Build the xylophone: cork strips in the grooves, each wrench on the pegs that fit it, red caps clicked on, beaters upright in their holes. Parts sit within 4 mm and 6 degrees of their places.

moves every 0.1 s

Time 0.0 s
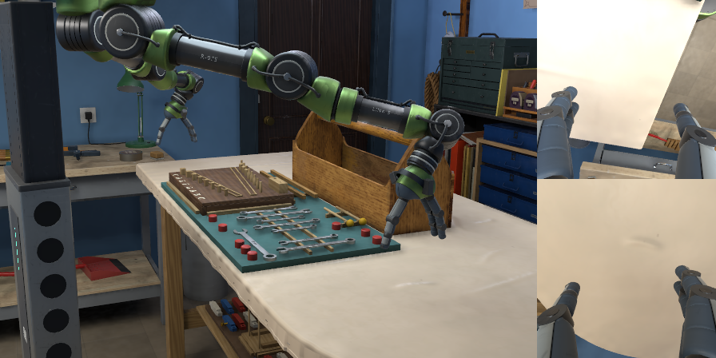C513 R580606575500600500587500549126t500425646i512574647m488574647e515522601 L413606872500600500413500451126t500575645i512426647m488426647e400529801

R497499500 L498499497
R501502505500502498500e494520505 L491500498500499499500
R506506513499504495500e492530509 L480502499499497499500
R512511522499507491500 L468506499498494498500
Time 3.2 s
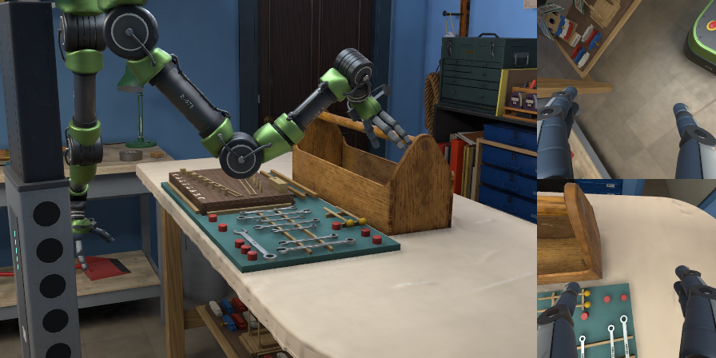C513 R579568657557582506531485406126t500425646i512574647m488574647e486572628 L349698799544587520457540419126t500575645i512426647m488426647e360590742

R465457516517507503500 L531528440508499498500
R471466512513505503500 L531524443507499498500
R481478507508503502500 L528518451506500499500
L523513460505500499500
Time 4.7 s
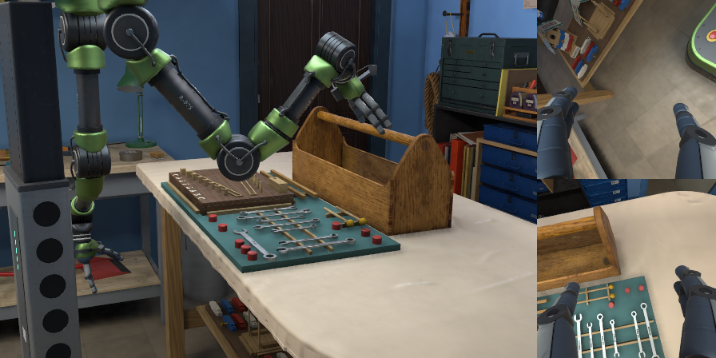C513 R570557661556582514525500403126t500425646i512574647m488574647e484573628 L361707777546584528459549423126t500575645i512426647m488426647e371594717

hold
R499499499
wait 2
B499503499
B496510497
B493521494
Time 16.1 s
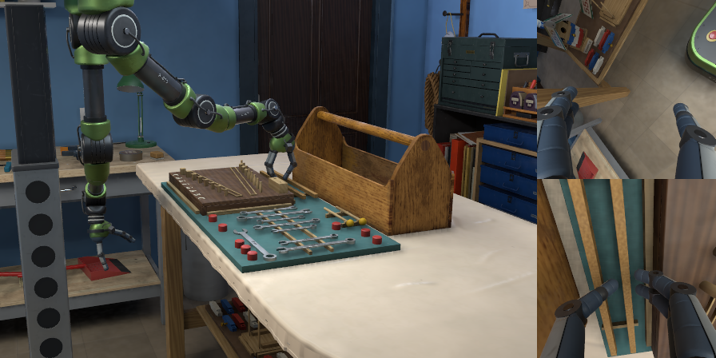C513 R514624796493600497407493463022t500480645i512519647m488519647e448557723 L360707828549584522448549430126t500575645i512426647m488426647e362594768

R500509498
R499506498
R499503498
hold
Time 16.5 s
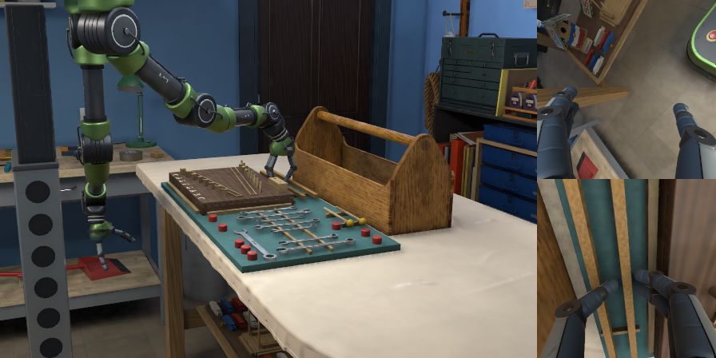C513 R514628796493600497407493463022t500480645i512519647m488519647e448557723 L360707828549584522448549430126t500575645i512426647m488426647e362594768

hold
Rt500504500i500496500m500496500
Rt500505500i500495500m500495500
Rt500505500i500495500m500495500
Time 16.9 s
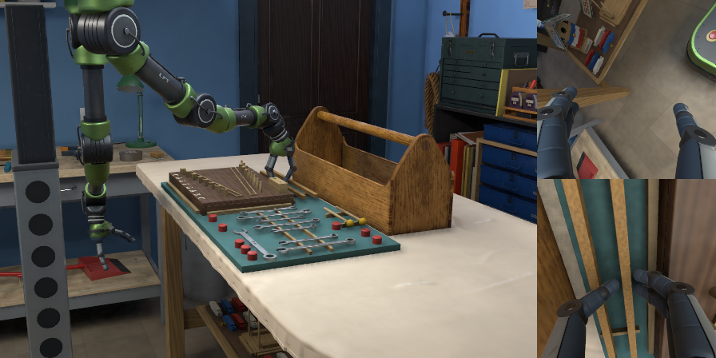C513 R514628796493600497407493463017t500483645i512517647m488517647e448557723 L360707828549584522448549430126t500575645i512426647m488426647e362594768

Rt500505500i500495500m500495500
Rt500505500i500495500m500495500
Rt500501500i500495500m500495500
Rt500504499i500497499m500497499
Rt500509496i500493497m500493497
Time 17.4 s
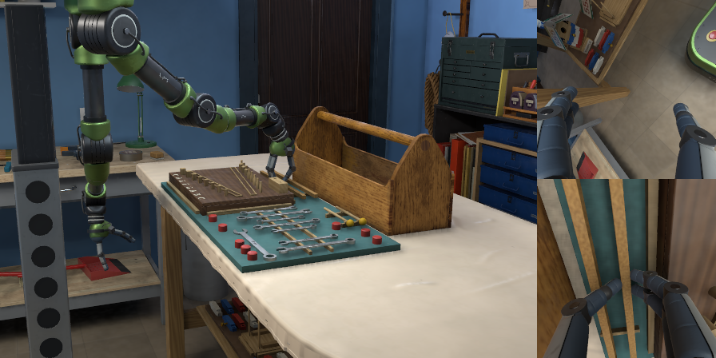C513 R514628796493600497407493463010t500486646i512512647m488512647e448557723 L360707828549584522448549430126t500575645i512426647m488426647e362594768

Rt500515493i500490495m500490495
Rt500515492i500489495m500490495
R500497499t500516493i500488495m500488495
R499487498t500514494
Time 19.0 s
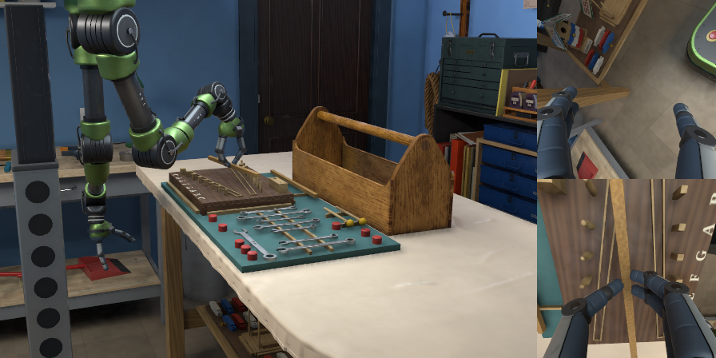C513 R469609777497600493412494453008t500488645i512512647m488512646e422584702 L360707828549584522448549430126t500575645i512426647m488426647e362594768

R447514477
R462511483499497500500
R473509488499498500500
R485507493
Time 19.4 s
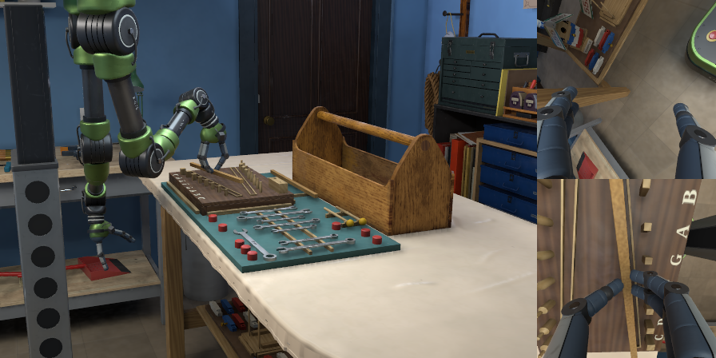C513 R457613772498600492414494450008t500488645i512512647m488512646e414588693 L360707828549584522448549430126t500575645i512426647m488426647e362594768

R492506496
R497504498
hold
hold
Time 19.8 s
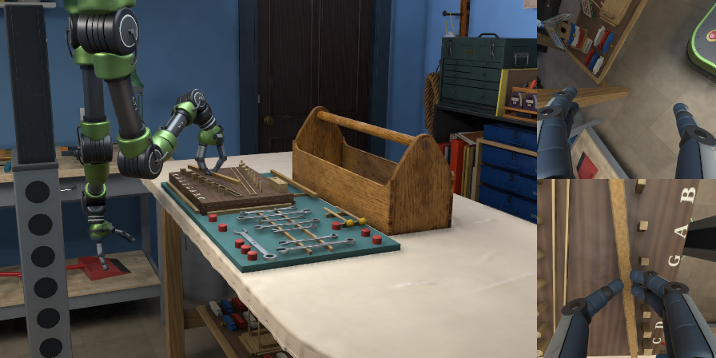C513 R456614772498600492414494450008t500488645i512512647m488512646e413589692 L360707828549584522448549430126t500575645i512426647m488426647e362594768

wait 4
R500500497
R500502496
R501503495
R501503495
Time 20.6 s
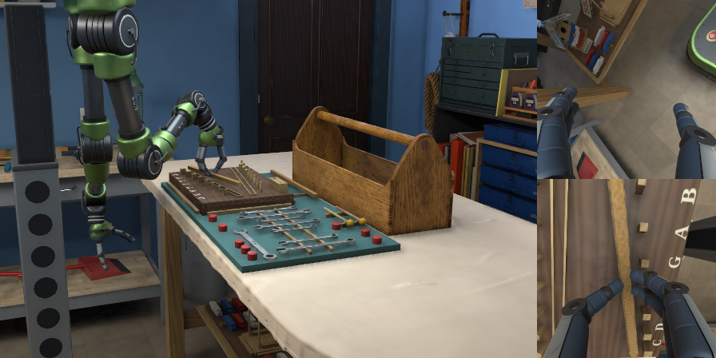C513 R456615771498600492414494450008t500488645i512512647m488512646e413589691 L360707828549584522448549430126t500575645i512426647m488426647e362594768

hold
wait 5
R499500499
R499501499
R499502499
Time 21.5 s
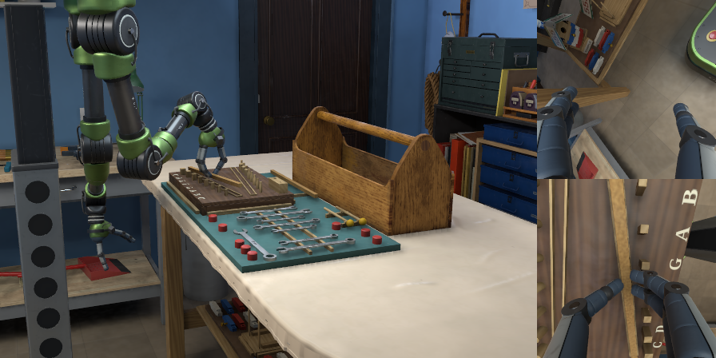C513 R456616771498600492414494450008t500488645i512512647m488512646e413589691 L360707828549584522448549430126t500575645i512426647m488426647e362594768

hold
R500502499
hold
R500501498
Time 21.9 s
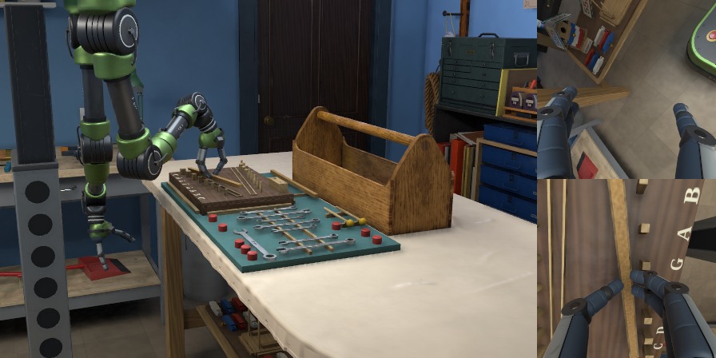C513 R456616771498600492414494450008t500488645i512512647m488512646e413589691 L360707828549584522448549430126t500575645i512426647m488426647e362594768

R499501498
R499502498t500513495i500487494m500487495
R499502499
R499502500
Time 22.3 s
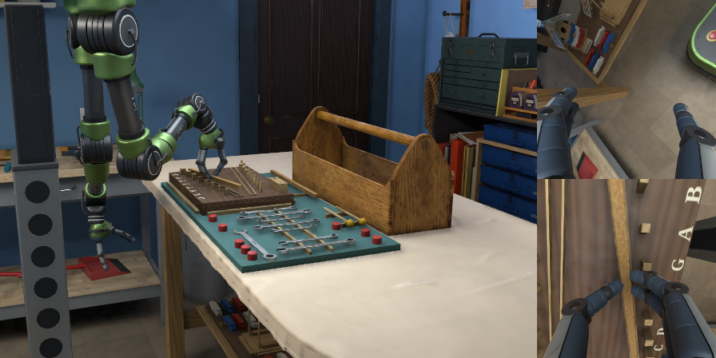C513 R456617771498600492414494450008t500487645i512512646m488512646e413590690 L360707828549584522448549430126t500575645i512426647m488426647e362594768

R498502500
R498501501
R498500501
R498500502
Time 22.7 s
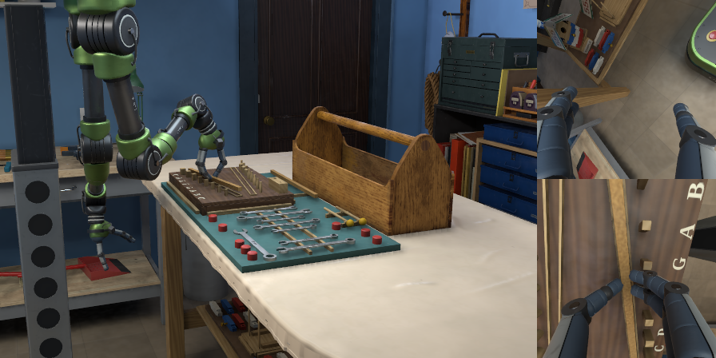C513 R456618771498600492414494450008t500487645i512512646m488512646e413589691 L360707828549584522448549430126t500575645i512426647m488426647e362594768

R497499502
R497499502
R497499502
hold
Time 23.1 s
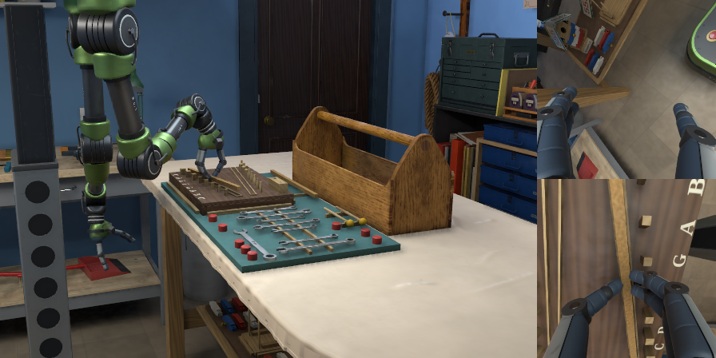C513 R455618772498600492414494450008t500487645i512512646m488512646e413589692 L360707828549584522448549430126t500575645i512426647m488426647e362594768

R497500501
R497500501
hold
R499499500
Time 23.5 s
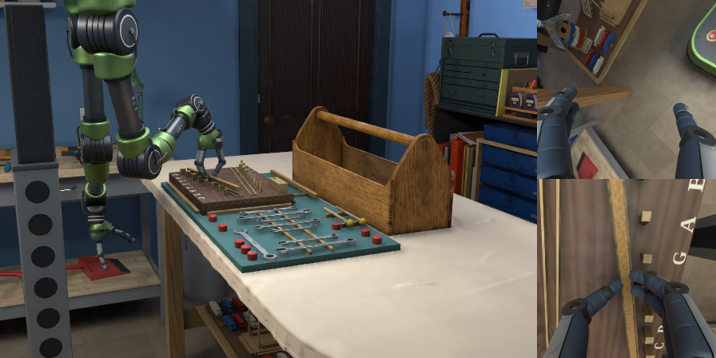C513 R455618773498600492414494450008t500487645i512512646m488512646e413589692 L360707828549584522448549430126t500575645i512426647m488426647e362594768

hold
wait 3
R499495499
R499492498
R499490499
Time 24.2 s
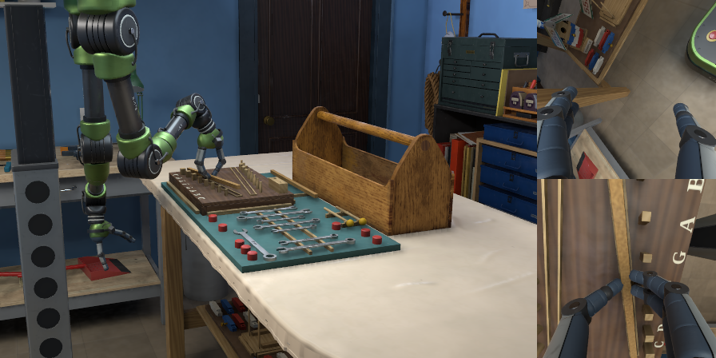C513 R455617773498600492414494450008t500487645i512512646m488512646e413589692 L360707828549584522448549430126t500575645i512426647m488426647e362594768

R499491498
hold
hold
hold
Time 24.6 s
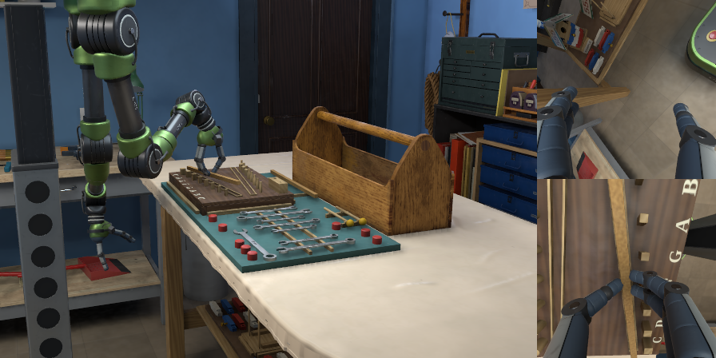C513 R455615773498600492414494450008t500487645i512512646m488512646e413589693 L360707828549584522448549430126t500575645i512426647m488426647e362594768

hold
hold
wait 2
R501499497
R502499494
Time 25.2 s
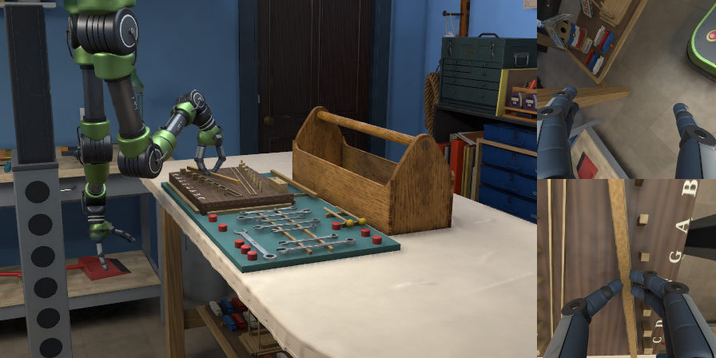C513 R455615773498600492414494450008t500487645i512512646m488512646e413589693 L360707828549584522448549430126t500575645i512426647m488426647e362594768

R503499492
R502500492
R501500494
hold
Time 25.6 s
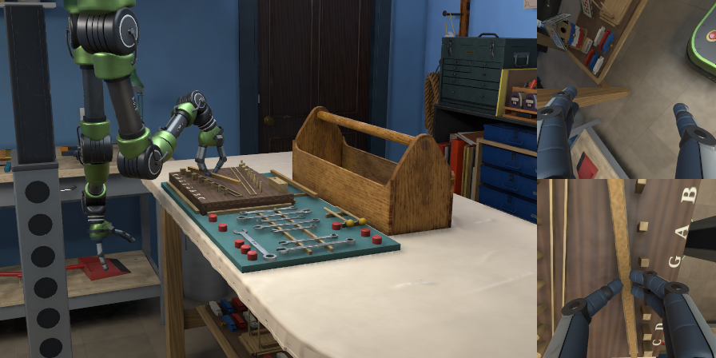C513 R456615771498600492414494450008t500487645i512512646m488512646e413589692 L360707828549584522448549430126t500575645i512426647m488426647e362594768

hold
R500499498
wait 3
R499500498
R499501498
hold
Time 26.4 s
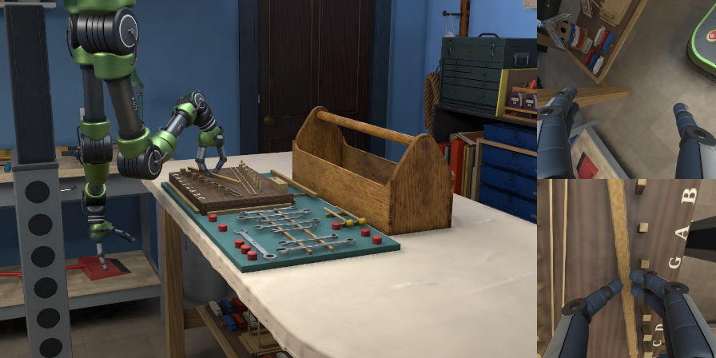C513 R456615771498600492414494450008t500487645i512512646m488512646e413589691 L360707828549584522448549430126t500575645i512426647m488426647e362594768

R499502498
hold
R500501499
R500501499
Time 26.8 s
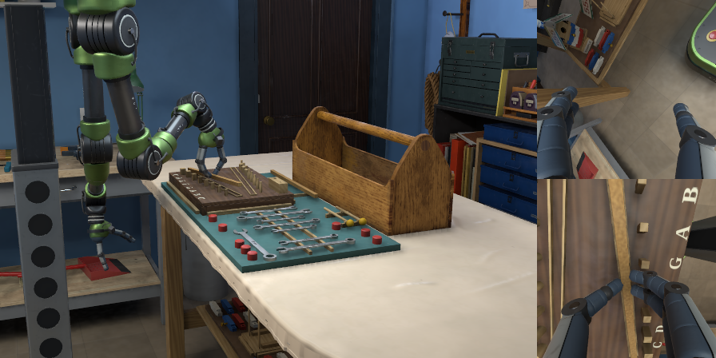C513 R456616771498600492414494450008t500487645i512512646m488512646e413589691 L360707828549584522448549430126t500575645i512426647m488426647e362594768

R500501499
R499502499t500514494i500488496
R499502499
R499503499
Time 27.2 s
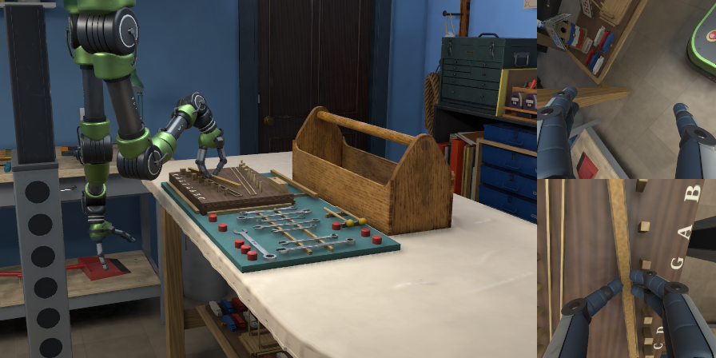C513 R456617771498600492414494450008t500487645i512512647m488512646e413589691 L360707828549584522448549430126t500575645i512426647m488426647e362594768

R498502500
R498501501
R497500502
R498499502
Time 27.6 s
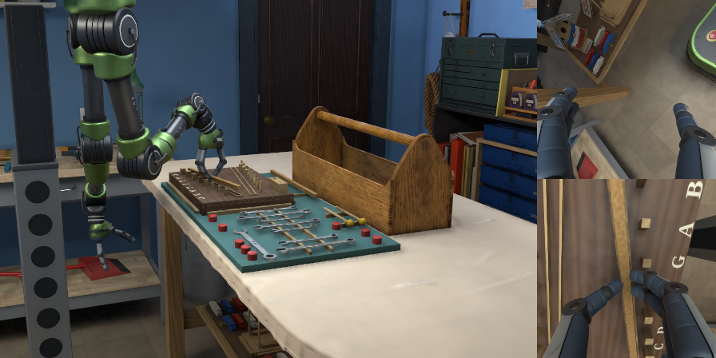C513 R455617772498600492414494450008t500487645i512512647m488512646e413589691 L360707828549584522448549430126t500575645i512426647m488426647e362594768

R497499502
hold
R497499501
R497499501
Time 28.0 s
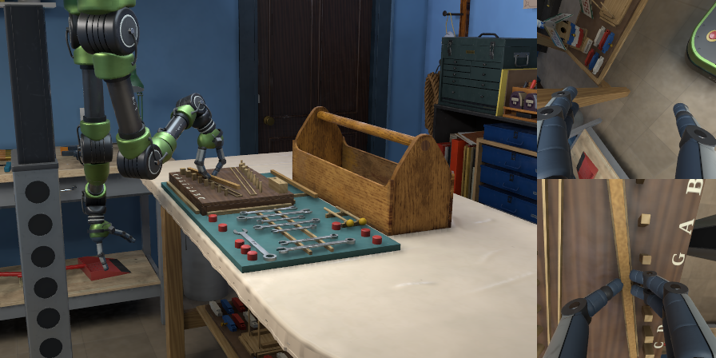C513 R455617773498600492414494450008t500487645i512512647m488512646e413589692 L360707828549584522448549430126t500575645i512426647m488426647e362594768

R497499502
hold
R498500501
hold
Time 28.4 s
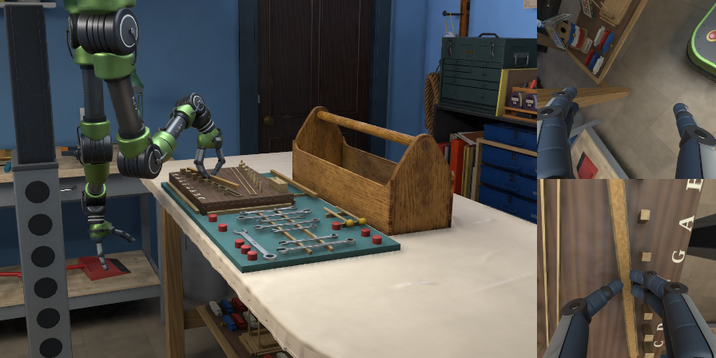C513 R454617774498600492414494450008t500487645i512512647m488512646e413589692 L360707828549584522448549430126t500575645i512426647m488426647e362594768

hold
R500499498
hold
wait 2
R499495499
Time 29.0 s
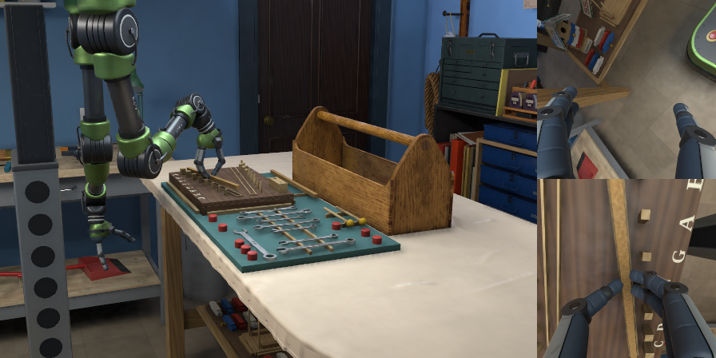C513 R454617774498600492414494450008t500487645i512512647m488512646e413589692 L360707828549584522448549430126t500575645i512426647m488426647e362594768

R499492499
R499490499
R500491498
hold
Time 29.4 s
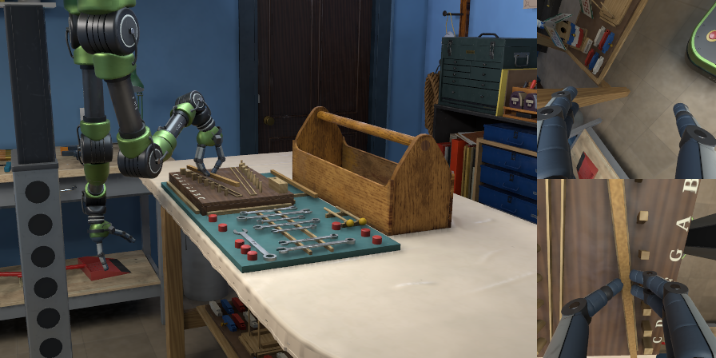C513 R454615774498600492414494450008t500487645i512512647m488512646e413589693 L360707828549584522448549430126t500575645i512426647m488426647e362594768

R500496498
hold
hold
hold
hold
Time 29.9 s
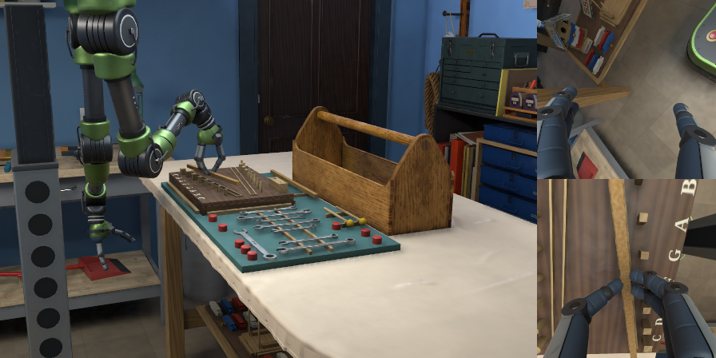C513 R454614774498600492414494450008t500487645i512512647m488512646e413589693 L360707828549584522448549430126t500575645i512426647m488426647e362594768

hold
R500500496
R501500494
R502501492
R503501491
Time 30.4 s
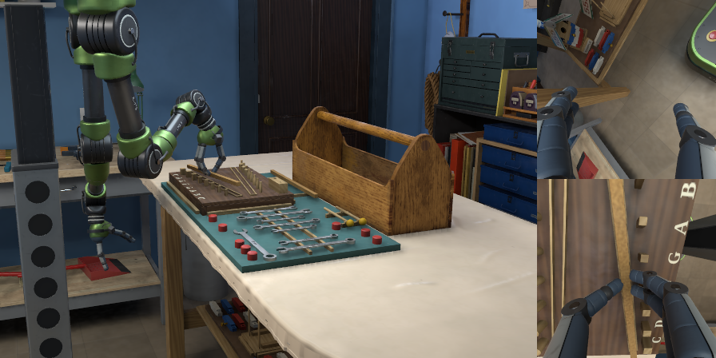C513 R455614772498600492414494450008t500487645i512512647m488512646e413589693 L360707828549584522448549430126t500575645i512426647m488426647e362594768

R503501491
R503501492499500500500
R502501494
hold
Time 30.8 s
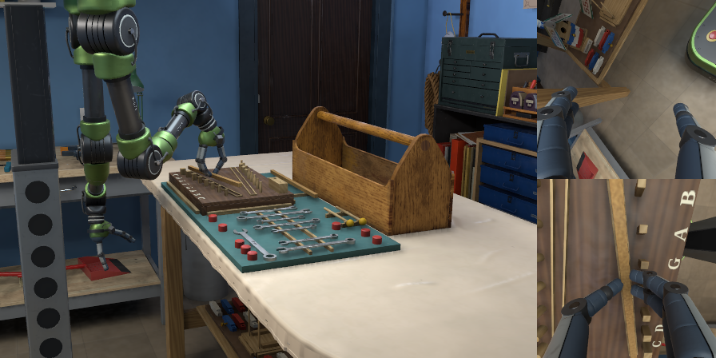C513 R456615770498600491414494450008t500487645i512512647m488512646e413589691 L360707828549584522448549430126t500575645i512426647m488426647e362594768

Ri500487494m500488495
hold
hold
R499500498
R500502498
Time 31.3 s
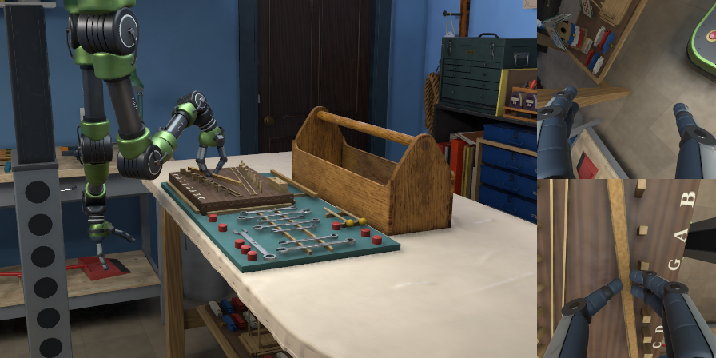C513 R456615770498600491414494450008t500487645i512511646m488512646e413589691 L360707828549584522448549430126t500575645i512426647m488426647e362594768

R500503498
hold
R499502498
hold
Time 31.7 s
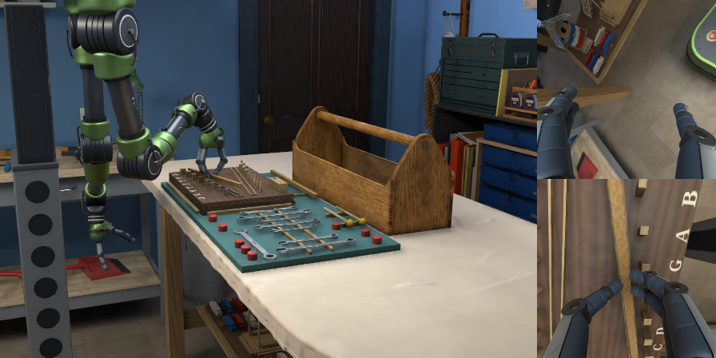C513 R456616770498600491414494450008t500487645i512511646m488512646e413589691 L360707828549584522448549430126t500575645i512426647m488426647e362594768

R499501498
R499501499
R500501499
R499502499
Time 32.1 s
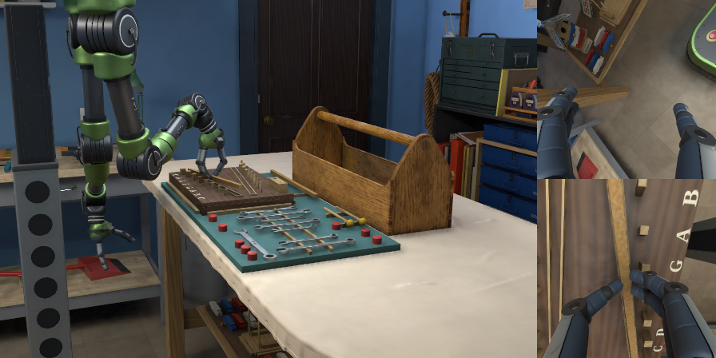C513 R456617770498600491414494450008t500487645i512511646m488512646e413589691 L360707828549584522448549430126t500575645i512426647m488426647e362594768

R499502499
R499503499
R499502500
R498501501
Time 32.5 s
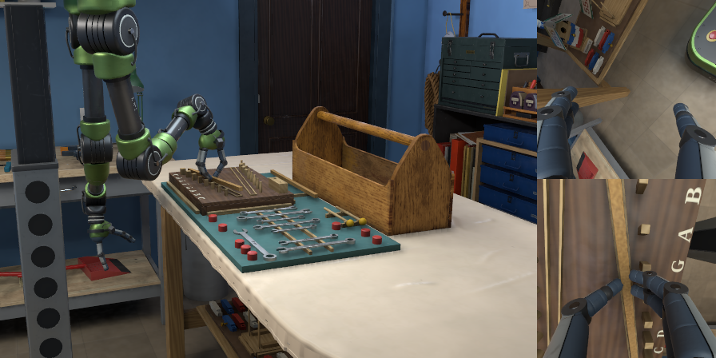C513 R456618770498600491414494450008t500487645i512512646m488512646e413590690 L360707828549584522448549430126t500575645i512426647m488426647e362594768

R498500501
R497499502
R497499502
R497499502
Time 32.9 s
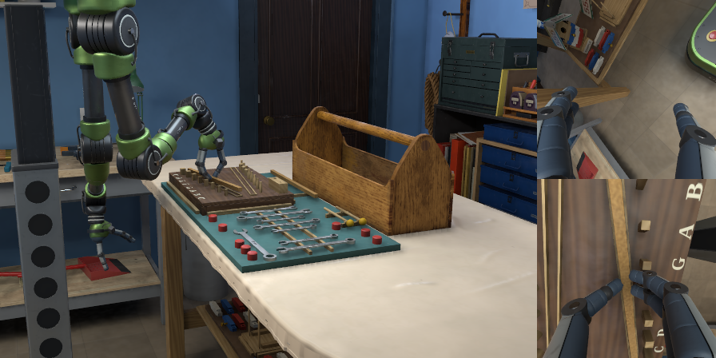C513 R456618771498600491414494450008t500487645i512512646m488512646e413589691 L360707828549584522448549430126t500575645i512426647m488426647e362594768

R497500502
hold
R498499501
R498499501
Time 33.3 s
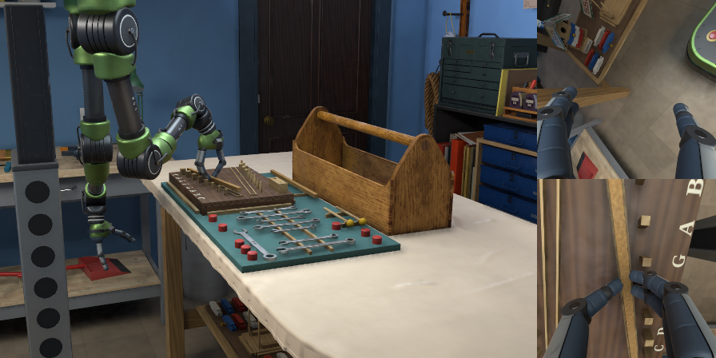C513 R455618772498600491414494450008t500487645i512512646m488512646e413589692 L360707828549584522448549430126t500575645i512426647m488426647e362594768

R498499501
hold
hold
hold
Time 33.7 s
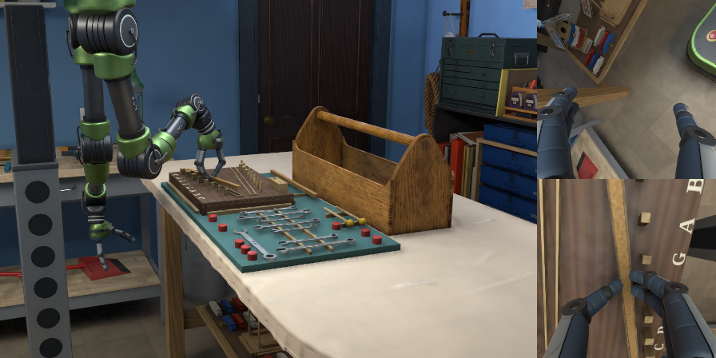C513 R455618773498600491414494450008t500487645i512512646m488512646e413589692 L360707828549584522448549430126t500575645i512426647m488426647e362594768

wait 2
R499495498
R499492498
R499490498
R500491498
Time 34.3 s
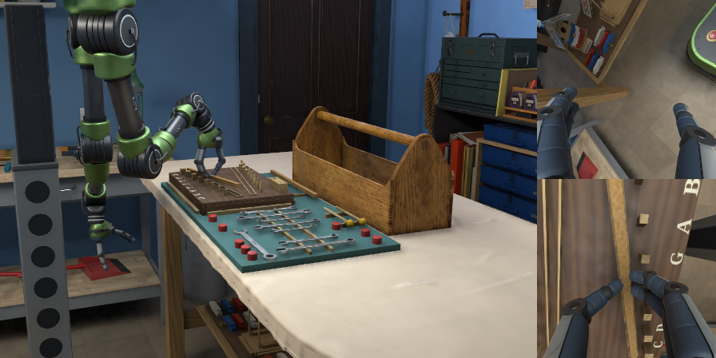C513 R455616773498600491414494450008t500487645i512511646m488512646e413589693 L360707828549584522448549430126t500575645i512426647m488426647e362594768

hold
hold
hold
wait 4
R500499496
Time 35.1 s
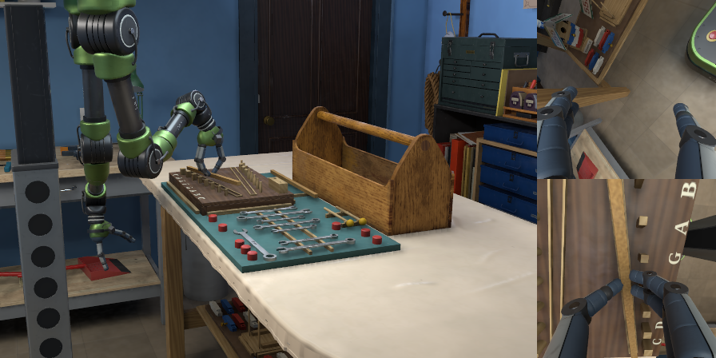C513 R455615773498600491414494450008t500487645i512511646m488512646e413589693 L360707828549584522448549430126t500575645i512426647m488426647e362594768

R501499494
R502499493
R502499493500501499500
R502499494
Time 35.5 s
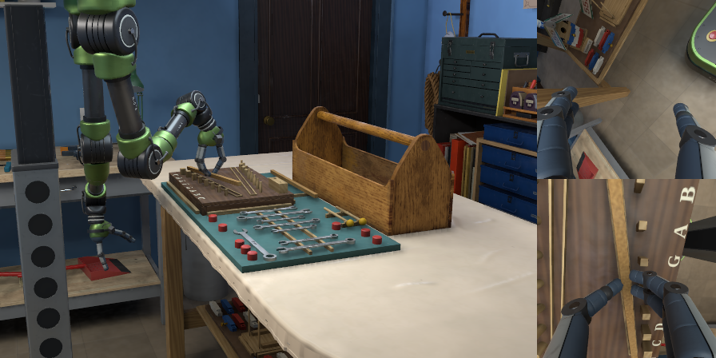C513 R455615771498600491414494450008t500487645i512511646m488512646e413589692 L360707828549584522448549430126t500575645i512426647m488426647e362594768

hold
hold
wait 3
R499500498
R500501497
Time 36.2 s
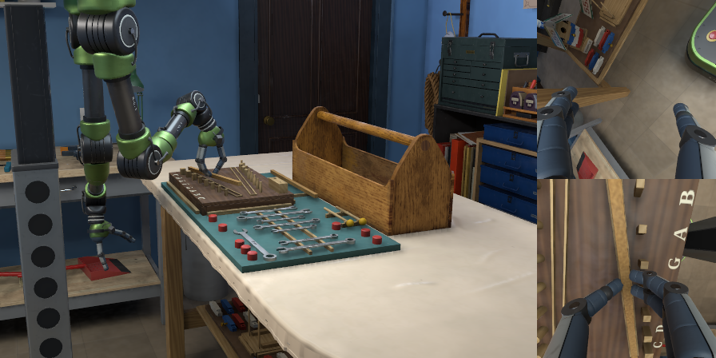C513 R456615771499600491413494451008t500487645i512511646m488512646e413589691 L360707828549584522448549430126t500575645i512426647m488426647e362594768

hold
R500501498
R499501499
R499501499
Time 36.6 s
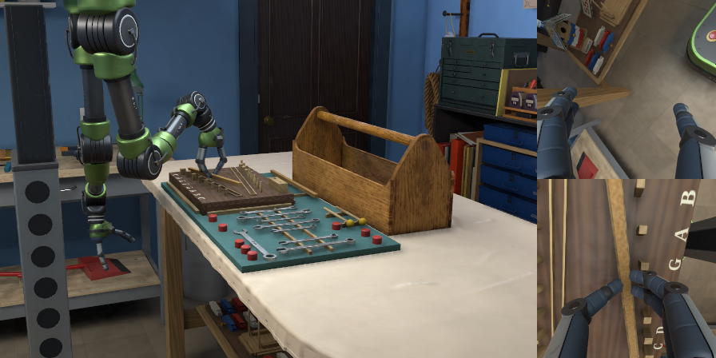C513 R456616770499600491413494451008t500487645i512511646m488512646e413589691 L360707828549584522448549430126t500575645i512426647m488426647e362594768

R499501499
R499502498
R499502499
R499502499
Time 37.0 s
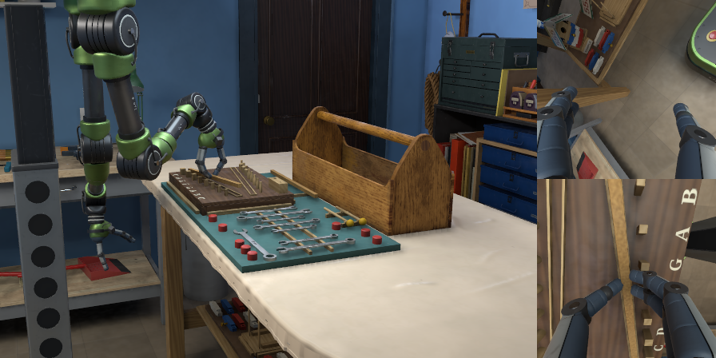C513 R456616770499600491413494451008t500487645i512511646m488512646e413589691 L360707828549584522448549430126t500575645i512426647m488426647e362594768

R499502500
R499502500
R498501501
R498500501
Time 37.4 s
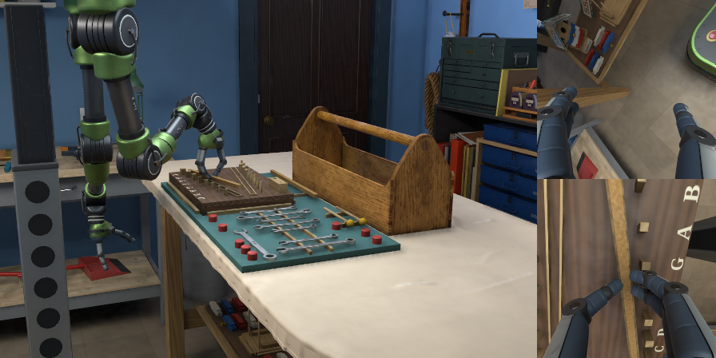C513 R456617771499600491413494451008t500487645i512511646m488512646e413589691 L360707828549584522448549430126t500575645i512426647m488426647e362594768

R498499502
R498499502
R497499502
hold
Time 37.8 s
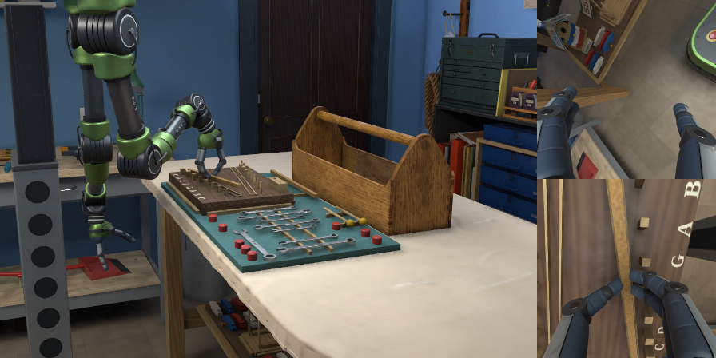C513 R455617772499600491413494451008t500487645i512511646m488512646e413589692 L360707828549584522448549430126t500575645i512426647m488426647e362594768

R497499501
R498499501
R498499502
R498500501
